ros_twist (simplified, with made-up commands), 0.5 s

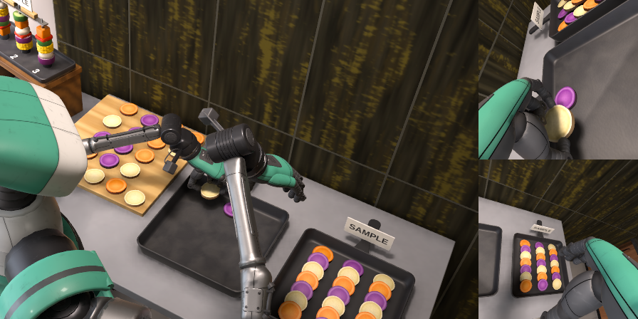R 436 -155 396, 0 0 -100, 100 0 0, 96, tips 15 -12 123, 21 106 124, 4 106 125, -13 107 122, -28 104 102. L 534 169 59, 6 2 -100, -77 64 -3, 30, tips 15 -16 110, 16 -78 110, 6 -45 63, -10 -42 56, -22 -41 51. Base. Camera -120 -788 1278, 44 58 -68, 85 -52 10

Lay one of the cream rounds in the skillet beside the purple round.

right_twist: {linear: {x: 0.000, y: 0.000, z: 0.000}, angular: {x: 0.00, y: 0.00, z: 0.00}}
right_gripper: {position: 0.096}
right_thumb: {thumb_x: 0.000, thumb_y: 0.000, thumb_z: 0.000}
right_index: {index_x: 0.000, index_y: 0.000, index_z: 0.000}
right_middle: {middle_x: 0.000, middle_y: 0.000, middle_z: 0.000}
right_ring: {ring_x: 0.000, ring_y: 0.000, ring_z: 0.000}
right_little: {little_x: 0.000, little_y: 0.000, little_z: 0.000}
left_twist: {linear: {x: 0.138, y: -0.161, z: -0.023}, angular: {x: 0.02, y: -0.13, z: 0.12}}
left_gripper: {position: 0.015}
left_thumb: {thumb_x: 0.000, thumb_y: 0.000, thumb_z: 0.000}
left_index: {index_x: 0.000, index_y: 0.000, index_z: 0.000}
left_middle: {middle_x: 0.000, middle_y: 0.000, middle_z: 0.000}
left_ring: {ring_x: 0.000, ring_y: 0.000, ring_z: 0.000}
left_little: {little_x: 0.000, little_y: 0.000, little_z: 0.000}
cmd_vel: {linear: {x: 0.000, y: 0.000}, angular: {z: 0.000}}
